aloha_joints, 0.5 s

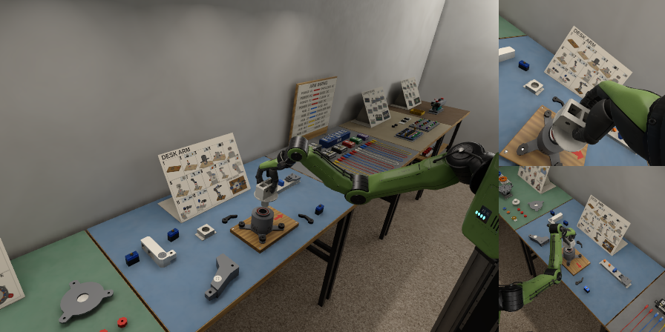R joints 43 30 83 -99 37, 604 -448 219, 0 0 -100, 60 -80 0, 33, tips 14 22 124, 23 70 125, 5 70 125, -11 43 56. Torso joints 712. Base. Camera 858 522 826, -16 -87 -46, -99 15 6
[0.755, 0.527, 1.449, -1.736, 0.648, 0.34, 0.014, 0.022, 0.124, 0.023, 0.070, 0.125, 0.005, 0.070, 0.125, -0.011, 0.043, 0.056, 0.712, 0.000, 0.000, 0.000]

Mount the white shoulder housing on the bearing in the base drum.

[0.758, 0.526, 1.446, -1.736, 0.646, 0.19, 0.016, 0.055, 0.113, 0.022, 0.052, 0.120, 0.005, 0.053, 0.119, -0.011, 0.043, 0.056, 0.712, 0.000, 0.000, -0.001]
